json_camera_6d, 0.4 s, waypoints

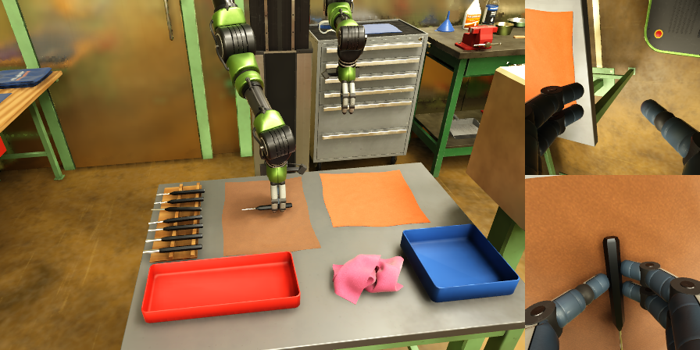R 44 87 1144, 5 90 44, 6 43 -90, 9, tips 0 -11 143, 12 15 146, -12 15 147. L 288 -230 1339, 3 97 24, 4 -24 97, 55, tips 0 37 146, 12 -36 147, -12 -36 147. Base. Camera 1560, -4 -84 -54
{"right": {"position": [0.044, 0.087, 1.144], "rotation": [0.997, -0.070, 0.037, 0.064, 0.434, -0.899], "gripper": 0.009, "thumb": [0.000, -0.011, 0.143], "index": [0.012, 0.015, 0.146], "middle": [-0.012, 0.015, 0.147]}, "left": {"position": [0.288, -0.230, 1.339], "rotation": [-0.999, 0.022, 0.044, 0.038, -0.241, 0.970], "gripper": 0.055, "thumb": [0.000, 0.037, 0.146], "index": [0.012, -0.036, 0.147], "middle": [-0.012, -0.036, 0.147]}, "base": [0.000, 0.000, 0.000]}

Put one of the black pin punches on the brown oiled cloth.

{"right": {"position": [0.044, 0.089, 1.146], "rotation": [0.997, -0.070, 0.039, 0.065, 0.431, -0.900], "gripper": 0.028, "thumb": [0.000, -0.025, 0.146], "index": [0.012, 0.020, 0.146], "middle": [-0.012, 0.020, 0.147]}, "left": {"position": [0.288, -0.230, 1.338], "rotation": [-0.999, 0.022, 0.045, 0.038, -0.241, 0.970], "gripper": 0.055, "thumb": [0.000, 0.037, 0.146], "index": [0.012, -0.036, 0.147], "middle": [-0.012, -0.036, 0.147]}, "base": [0.000, 0.000, 0.000]}
